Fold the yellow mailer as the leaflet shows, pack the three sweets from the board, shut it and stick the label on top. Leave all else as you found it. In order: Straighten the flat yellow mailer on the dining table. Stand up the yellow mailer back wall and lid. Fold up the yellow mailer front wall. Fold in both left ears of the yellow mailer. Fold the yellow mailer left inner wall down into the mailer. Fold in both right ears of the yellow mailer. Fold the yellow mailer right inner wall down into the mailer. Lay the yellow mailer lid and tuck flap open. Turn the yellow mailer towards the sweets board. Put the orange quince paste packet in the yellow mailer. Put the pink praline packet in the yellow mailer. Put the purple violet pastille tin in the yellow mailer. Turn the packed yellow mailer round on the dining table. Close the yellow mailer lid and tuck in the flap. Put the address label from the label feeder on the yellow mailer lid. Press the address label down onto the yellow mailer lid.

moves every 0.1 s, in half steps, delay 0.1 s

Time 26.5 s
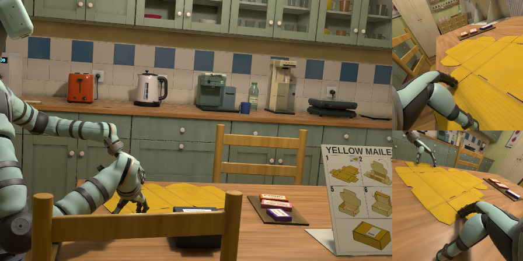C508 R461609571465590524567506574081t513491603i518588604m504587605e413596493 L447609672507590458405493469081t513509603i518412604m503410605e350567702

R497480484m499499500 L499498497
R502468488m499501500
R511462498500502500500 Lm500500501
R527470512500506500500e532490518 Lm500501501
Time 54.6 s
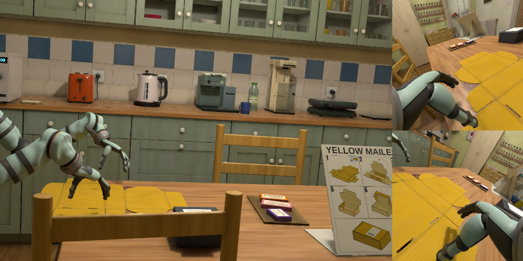C508 R430598580491595531593498536081t513491603i518588604m503588605e356589523 L434599673506584447401500488076t513504605i518417605m503414605e339593693

R465496525489472482500e490512506 L583500528480474483500t500498500i500504500
R465496525489470480500 L579500526480476483500t500500499m500505500
R467496525489470482500 L571504522480478485500t500497500i500502500m500502500
R467496525489472482500 L552512513478482485500t500485501i500509501m500505500
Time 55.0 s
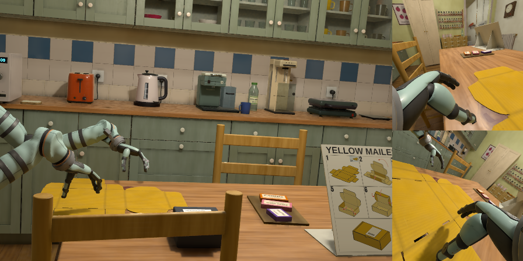C508 R423598586499598521582488557081t513491604i518588604m503588605e354591523 L452600679525574437405507470066t513500605i518422606m503420605e347588690

R467496527491472482500 L530518505476486485500t500498500i500503500
R465494527491470482500t500499500 L514522494472490485500i500500499m500501500
R465496525489470482500 L506528490470494485500t500498500i500501500m500502500
R467496523489472482500 L502532488468494487500t500503499i500500499m500502500
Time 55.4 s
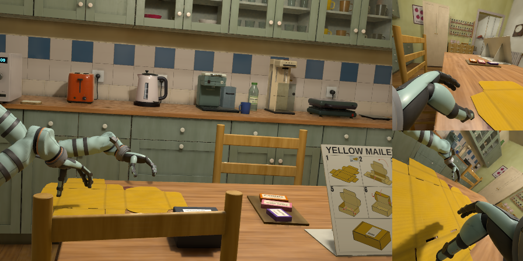C508 R417598591510599514565483574081t513490604i518588604m503588605e352592522 L459605679537557426408509461058t513495605i518425605m503423605e350587687

R467496525489470482500i500501500m501501500 L502528490470494487500t500500499i500502500m500504500
R465496525490470482500e496506508 L500516492482496492500t500502499i500499500m500501500
R465496525490472482500 Lt500488500i500508500m500505500
R465498525489472482500 Lt500499500i500501500m500501500
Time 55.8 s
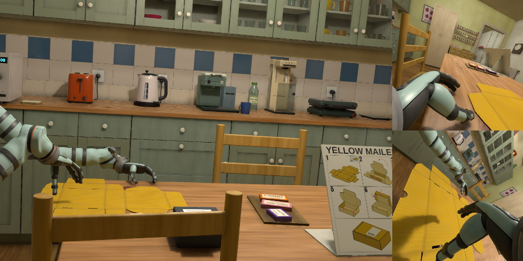C508 R410598597522597509544482588081t513490603i518589604m504589605e351593522 L461610677543540419411509456056t513495605i518426606m503426605e350588683

R467498525489470482500 Lt500491500i500506500m500504500
R467496525489470482500 Lt500504500i500497500m500499500
R467496523489472482500 Lt500504500
R465496523489472482500
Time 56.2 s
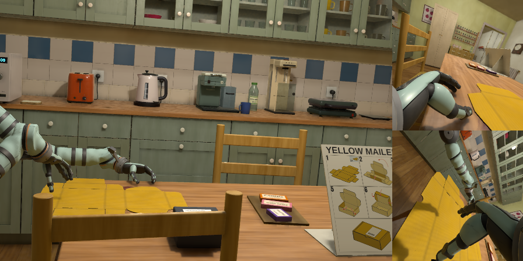C508 R403597602534594506520486597081t513490603i518589604m504589605e351593523 L461610677543540419411509456048t513490605i518430606m503429605e350588683

R465498523490470482500
R467500523490472482500e500504508
R469506521490474484500e498506510
R478522515492482490500e490510506
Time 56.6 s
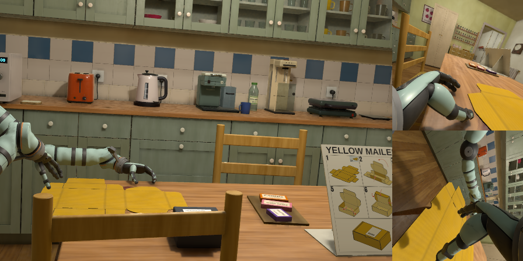C508 R396598608546588507497493600081t513490603i518589604m504589605e351593524 L460610677543541420411509456053t513493605i518428605m503427605e350588683

R486540510496488494500e478516503
R494548504498494496500e470520501
R496546500
R498534500
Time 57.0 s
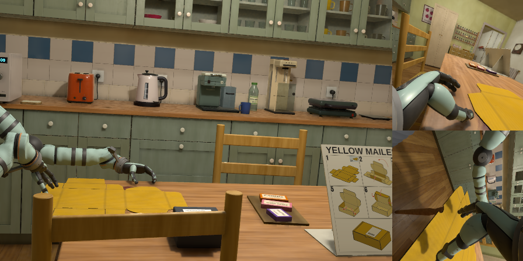C508 R394607610550586508489497599081t513490603i518589604m504589605e347597524 L461610677543541420411509456053t513494605i518428605m503427605e350588683

R498522500
R498516500
R498514500t500499500 L498496496
L503496472
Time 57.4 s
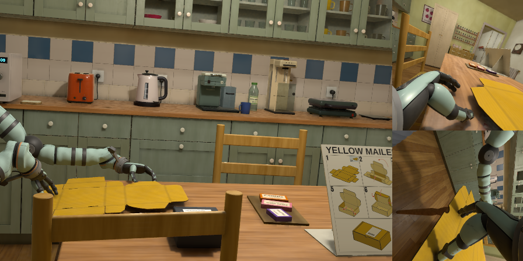C508 R394613610550586508489497599081t512490603i518589604m504589605e343599524 L460610677543541420411509456053t513494605i518428605m503427605e350588683

Rt501500500 L505496448
R500498498t501500500 L506494440
R500496498 L506496440
R498484500 L503496464
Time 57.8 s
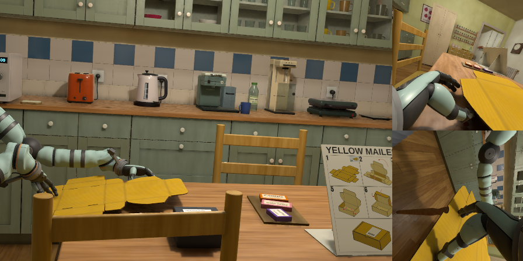C508 R394614610550586508489497599081t513489603i518589604m504589605e342599524 L462610666543541420411509456053t513494605i518428605m503427605e350588679

R500470500
R508466502500500496500
R516470504500500492500
R536478507502500486500
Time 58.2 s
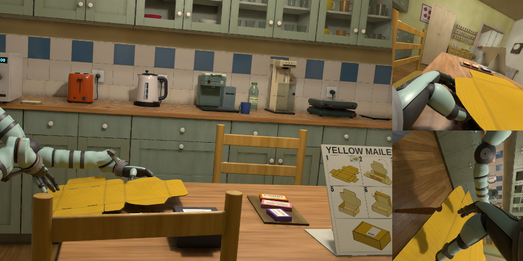C508 R396608610551585508489497599081t513489603i518589604m504589605e345597524 L463610663543541420411509456053t513494605i518428605m503427605e351589677

R556488512505502478500e507502520
R566492514505502472500e505506524
R570492514505500470500e511502522
R564494514503500472500
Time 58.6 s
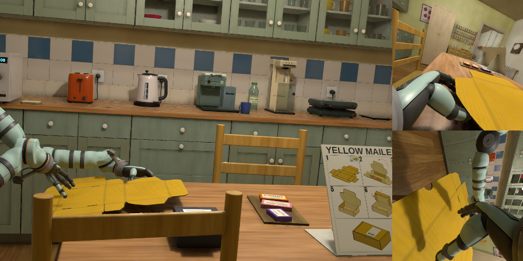C508 R409606613565575510489496599081t513489603i518589604m504589605e348597528 L463610663543541420411509456053t513494605i518428605m503427605e351588677

R554498511503502476500
R536508507502502484500
R520518505502500490500
R508520502
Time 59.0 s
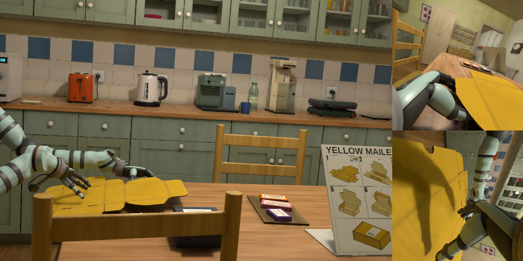C508 R420607615575565511489496599081t513489603i518589604m504589605e350597531 L463610663543541420411509456053t513494605i518428605m503427605e350589677

R502518500
R500516500
R500514500
R500510500 L498496498
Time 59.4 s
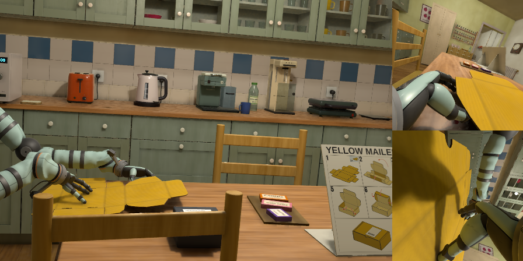C508 R421611615576564511489495599081t511489603i517589604m504589605e349598531 L463610663543541420411509456053t512493605i518428605m503427605e350589677

hold
Rt504501501i502500500
Ri503500500
R500504498t505502501 L498494498t502501500
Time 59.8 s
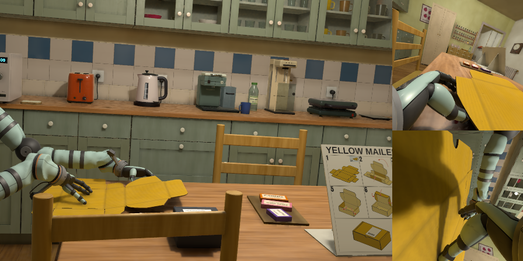C508 R421611615576564511489495599081t510489603i516589604m504589605e348598531 L463610663543540419411509456053t511493605i518428605m503427605e351589676

R500510498t506502501 L498490486t503501499
R500514500i504499500 L499486472498502500500
R500514500t507502501 L499484464496502498500
Rt509503501 L499482462
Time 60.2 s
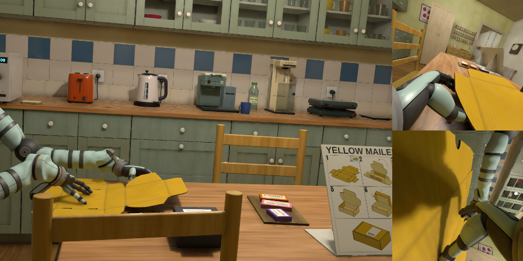C508 R421612615577563511489495599081t509488602i515589604m504589605e348598531 L462608659543539419410509457053t511493604i518428605m503427605e350589675

Rt510504502i505500501 L491474466496502500500t504502500e492506498
R500512498t511505502i506499501 L483462468494506502500e488510514
Ri506501500 L475454471496510506500t506504501e487510528
Rt512508503i507501499 L465452475500514510500t506505501e489506540
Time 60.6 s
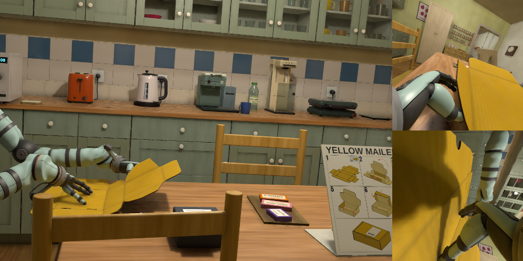C508 R421612615577563511490495599081t509485601i514587604m504589605e348599531 L459601653538537415408506461051t510491604i518428605m503427605e347591677

Ri507502499 L459454477504520512500t507505501e491500540
Rt513510503i508500500 L457460477508524512500t507505501
Ri508497502 L455470479510528508500t506504500
Rt514511504i508494503 L454478483512532504500t505504500
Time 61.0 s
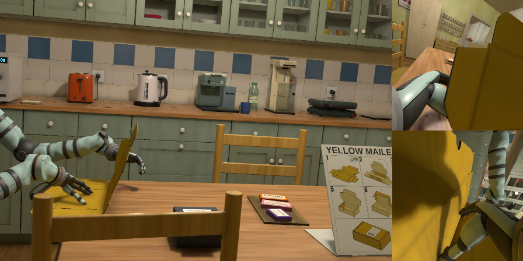C508 R421612615577563510490496599081t509486602i515589603m504589605e348599531 L450593648523543413403501475054t514494605i518428605m503427605e346591683

Rt514511504i508493503 L450488483512532504500
Rt515512503i508493502 L446496485512530502500t502503500
Rt515512503i509492502 L446508485518524500500t501502499
Rt515513503i509491502 L450516485522520501500t499502499
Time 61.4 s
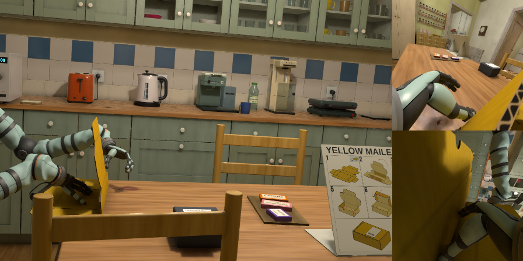C508 R421611615577563511490495599081t510486602i515588604m504589605e348598531 L438592645502552415400501498054t517494605i518428605m503427605e344591689

Rt516514503i509490502 L458522487524514501500t497503499
Rt516515504i509489503 L466526489522510499500t496503500
Ri509488503 L476522493518506498500t495503500
Ri508487503 L484518496516502500500t494503500
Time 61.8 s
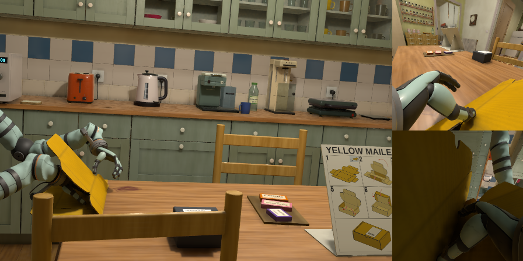C508 R421611615577563511490495599081t511487602i517588604m504589605e348598531 L429598642495566425400500508054t518494604i518428605m503427605e341592692

Rt516514503i508486503 L492512498510500500500t493503500
Ri508486503 Lt491504500
Rt515513503 Lt490505500
L500506498t489507499
Lt488508499
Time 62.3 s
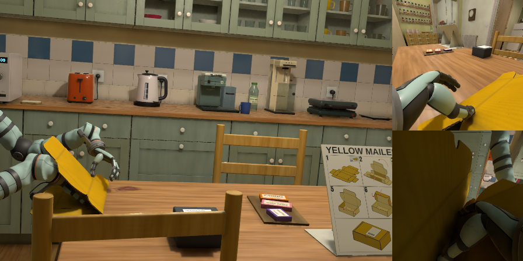C508 R421611615577563511490495599081t511487602i517587605m504589605e348598531 L428600642494570429400499508050t518490604i518428605m503427605e340593693

Rt515513503i509486503 Lt487508499
Rt514512503 L504502498t486509499
L522492501496498498500t485510498
L544480505490498498500
Rt513511502 L556474512486496500500t492508498e539476481
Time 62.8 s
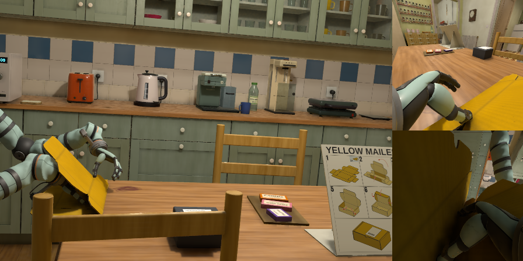C508 R421611615577563512490494599081t512487602i517587605m504589605e348598531 L431598642494569427400499507056t509496604i518428605m503427605e341592693

L560480518486494500500t494502499
L559492526488492500500t495498500
Rt512509502 L557498530490492498500t500497501
L549502533492492498500t504496501
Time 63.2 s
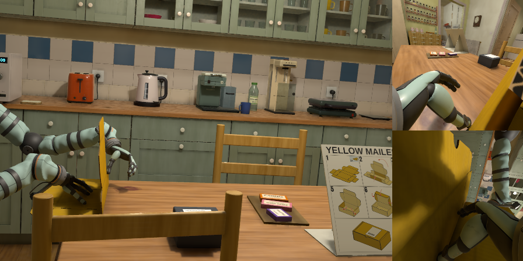C508 R421611615577563511490494599081t511490603i518586605m504589605e348599531 L445595647497561421400500503059t504499603i518428605m503427605e352584689

Rt511505500 L541504537492490500500t507499501i500501500
Rt511504500 L525504549498488500500t507491501i500506500m500503500
Rt511503500 L506504560502486500500t506498501i500498500m500499500
Rt507504500 L494506574504486500500t503499500i500497500
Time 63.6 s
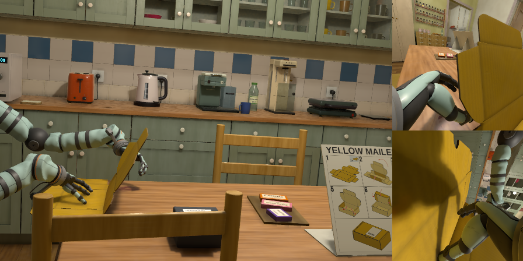C508 R421611615577563512490494599081t511490602i518586605m504589605e348599531 L451596656503559419400500496052t510494605i518431606m503428605e354581689

R496516498496502504500t505506501i508486502m500499500 L488504578506486500500
R482506494500510512500t507505501 L478504561506488500500
R466496487503518522500t507506501i508485502m500498500 L469502539506494500500
R458486485505522524500t506504501i507488502 L450498517508500500500
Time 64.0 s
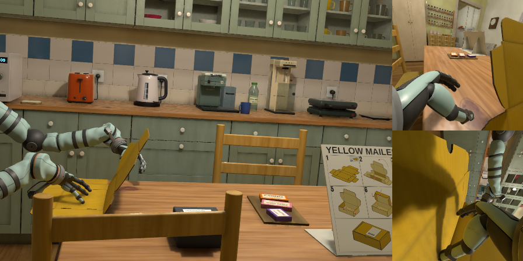C508 R419611615573567510495491599079t510493603i520581606m504588605e347600532 L448598671510562422401500487056t512495604i518427606m503427605e349583697

R458480485507524524500t505503501i505489502m500497500 L430496498510502500500
R458474487509524524500t500503500i502494501e469518529 L412496488512506500500e435536522
R460472489511524522500t498500502i496507499m500497500 L402496483512508502500t501499500
R460476489513524520500t499498501i494512498 L404498483512508502500
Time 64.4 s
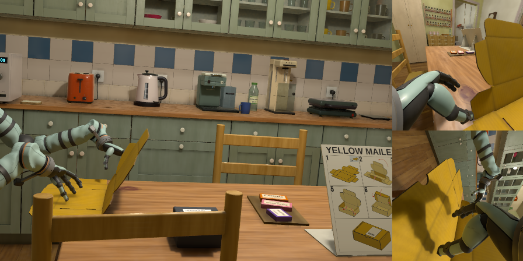C508 R410606612561579503515485598068t515497604i525570608m504586605e340604536 L431598671509568427401501489056t512495604i518427606m503427605e336591703

R460480489515524518500t499500501i493511498m500497501 L414500482512508502500
R464486491520524515500t499505501m500498501 L437502472508510500500i500501500m500501500
R466492493524522509500t499513501i498497500m500496500e452514503 L463502461506510500500t500498500i500502500m500502500
R466496493526520505500t499502499i499498499e446512493 L488504442506512498500t500495500
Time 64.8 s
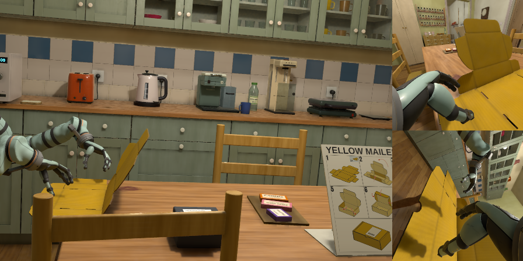C508 R401603610551586505535474590072t513498605i518582606m504583606e331608541 L415599666505574433400501494055t513495604i518427606m503427605e323595708

R466496493528520503500t500504500i500497500e444510490 L506506424506516494500t500497500m500502500e527510463
R466496493528522503500t500495499i500502499m500498500e448508485 L516506412508518492500t500495500i500503500m500502500e539510451
R466498495528520505500t500501499i500497499m500495500e450504483 L521508403508518492500t500488499i500508499m500505499
R466498495528520505500t500505500i500497500m500497500e448502485 L523508399506518492500t500499500i500500499m500501500
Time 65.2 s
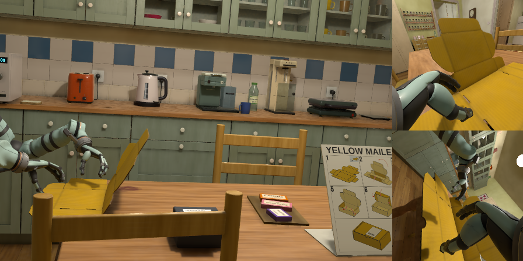C508 R394602609550585515550458576065t513501605i518579606m504579605e319610539 L417601649500578437400506507048t513490604i518430605m503429605e328597701

R466496495528520503500t500500499i500499500e444502490 L521508403506518492500t500493500i500504500m500504500
R466496495526520503500t500501500i500499500e438502500 L518508416506516494500t500504500i500499500m500501500
R470500495524518503500t500507500i500494500m500497500e440498500 L514510432506514494500
R480516495522514501500t500502500i500499500m500498500e452494487 L507518454
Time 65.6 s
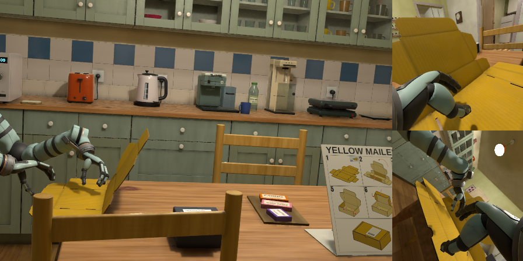C508 R387602608551583524561445557060t513503604i518576605m504577605e305611538 L422603629496581441403510520040t513486604i518433605m503433605e337596690

R490532494520512497500t500502500i500499500e463492479 L503526476500504498500
R500542494520512495500t500509500i500494500m500496500e462494487 L500528490500502498500
R506546496518510495500t500501500i500499500m500498500e464494503 L500524496
R516532498510506494500t500505500i500497500m500498500e488500512 L498520500i500501500
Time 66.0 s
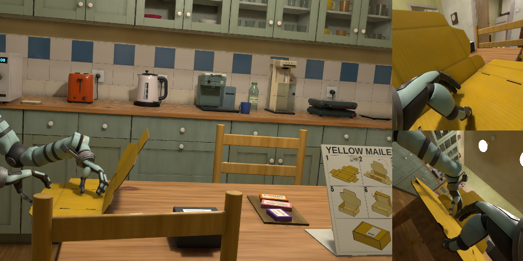C508 R386611607556576533565435540048t513511605i518570606m504573605e293609535 L423610624495581442403511523044t513489604i518432605m503433605e338597684

R530514503504502496500t500496500i500501500e518506510 L496516500
R540506505 L498516498t498501501
R542502505 Lt497502501
R528498503 Lt495502501m499502501
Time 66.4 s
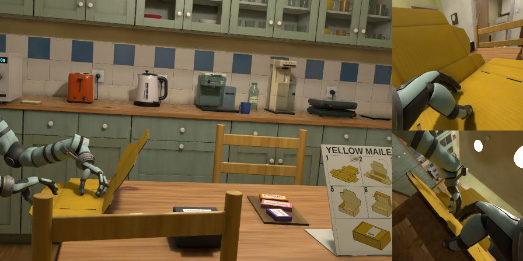C508 R392613608558574534564433538051t513508605i518571606m504572605e297610537 L422610624496581442403512523042t517487604i518433605m504432604e338597684

R512496500
Lt492503500
R504498500 Lt492504500
Rt498504500 Lt491504500
Lt490504500
